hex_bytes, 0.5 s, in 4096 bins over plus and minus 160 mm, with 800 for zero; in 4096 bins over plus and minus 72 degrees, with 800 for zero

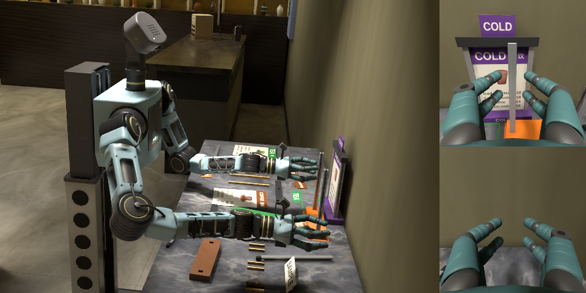R 309 620 1077, 99 3 -11, -11 -1 -99, 33, tips 18 -25 130, 19 25 131, -19 25 131, -19 -25 131. L 362 606 1495, 99 0 -12, -12 1 -99, 34, tips 19 25 131, 19 -25 131, -19 -25 131, -19 25 131. Base. Camera 782, 2 34 94, 100 -5 0

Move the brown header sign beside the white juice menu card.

800800800800800800B368008008008008008008008008008008008007FD7FB719800800800B20800800800800800800800800800800800800800800800
